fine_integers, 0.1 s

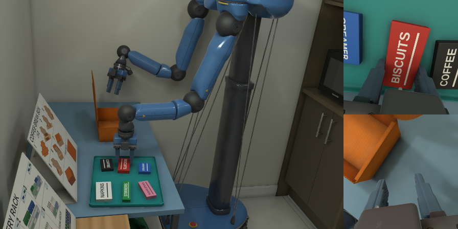R 515 -212 937, 28 34 -90, 71 -70 -5, 44. L 516 331 822, 0 0 -100, 99 -17 0, 47. Base. Camera 720 1686 1648, -26 -88 -40, -97 24 9
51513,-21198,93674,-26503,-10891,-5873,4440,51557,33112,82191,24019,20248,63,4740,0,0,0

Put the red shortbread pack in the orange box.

51570,-21126,93647,-26510,-10894,-5859,4440,51550,33017,82359,24023,20250,50,4093,9,21,2
